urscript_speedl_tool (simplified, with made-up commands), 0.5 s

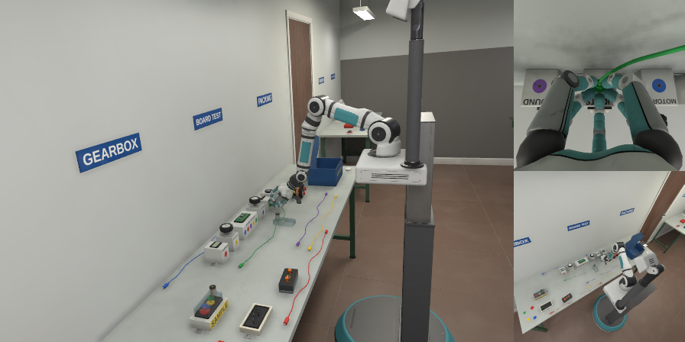R 39 792 2036, -66 71 25, -74 -57 -34, 16, tips 0 -19 146, 17 -4 145, 9 12 144, -9 12 144, -13 -5 144. Base. Camera 843, -2 28 96, 100 8 0

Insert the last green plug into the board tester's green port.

speedl(in_tool([-0.008, 0.009, -0.040, 0.00, 0.00, 0.00]), a=5)
rq_move(196)
set_thumb([0.000, -0.003, -0.001])
set_index([0.004, -0.002, 0.000])
set_middle([0.002, 0.004, 0.001])
set_ring([-0.004, 0.004, 0.001])
set_little([-0.005, -0.001, 0.001])
set_base([0.000, 0.000, 0.000])
